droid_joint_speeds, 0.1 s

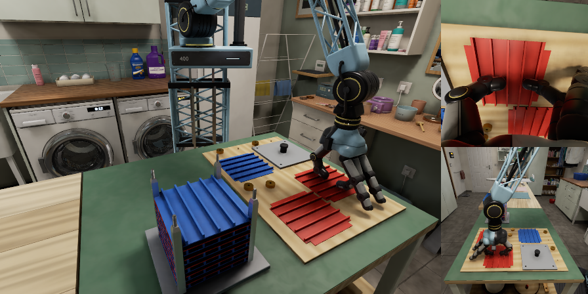R joints -32 60 1 91 -3 29 12, 664 395 19, 1 0 -100, 92 40 1, 30, tips 0 -28 158, 30 122 159, 0 26 160, -30 125 156. Torso joints 702. Base. Camera 1213 17 413, -89 7 -44, 7 100 1

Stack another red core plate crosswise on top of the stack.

[0.00, 0.00, 0.00, 0.00, 0.00, -0.01, 0.00, 0.87, 0.000, 0.010, 0.000, 0.000, 0.000, 0.000, 0.000, -0.012, 0.000, 0.000, 0.000, 0.000, 0.000, 0.000, 0.000, 0.00]
